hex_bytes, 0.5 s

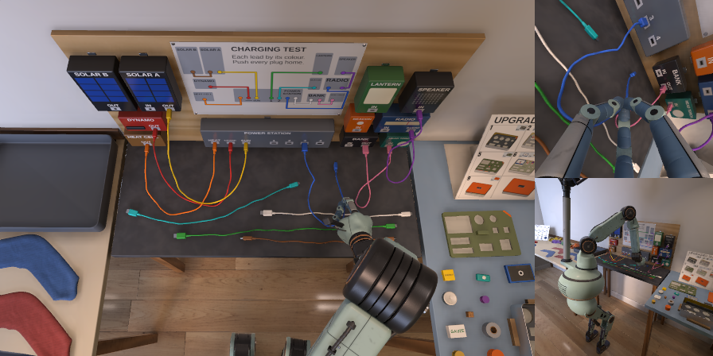R 231 1031 309, -8 59 81, 84 -40 37, 0, tips 0 -8 149, 5 3 148, -6 4 148. Base. Camera 1877, 1 94 35, 100 -1 0

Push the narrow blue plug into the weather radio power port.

6206F0805800800800FF8800800800800800800800800800800800800
